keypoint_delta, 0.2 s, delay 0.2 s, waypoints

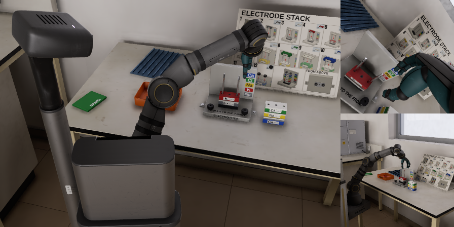R 254 664 1110, 0 100 0, 25 0 97, 47, tips 13 9 105, 18 69 106, 4 70 105. Base. Camera 843, 0 61 80, 100 1 0

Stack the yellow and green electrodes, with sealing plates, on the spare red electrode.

R583555460500500497501499506t500499500i500500500m500499500 B500500500
